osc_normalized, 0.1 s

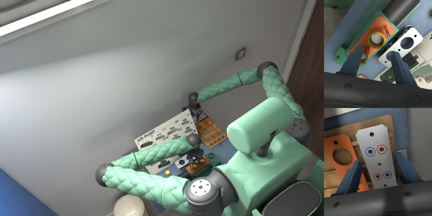R 778 -227 55, 0 0 -100, 100 0 0, 59. L 447 25 165, 0 0 -100, 88 48 0, 51. Base. Camera -205 496 1636, 58 -28 -76, -53 -84 -10

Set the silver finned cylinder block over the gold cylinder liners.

[0.000, 0.000, 0.000, 0.000, 0.000, 0.000, -0.08, 0.091, 0.004, 0.020, 0.000, -0.002, -0.105, -0.18, 0.000, 0.000, 0.000]
